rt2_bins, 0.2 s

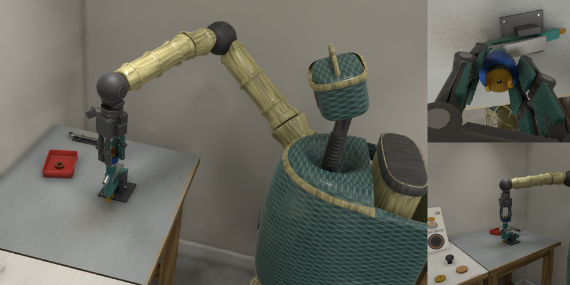R 684 -6 188, 0 0 -100, -45 -89 0, 39. Camera 244 1119 1033, 10 -84 -54, -97 -20 13

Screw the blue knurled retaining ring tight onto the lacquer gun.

0 128 128 128 128 127 46 254
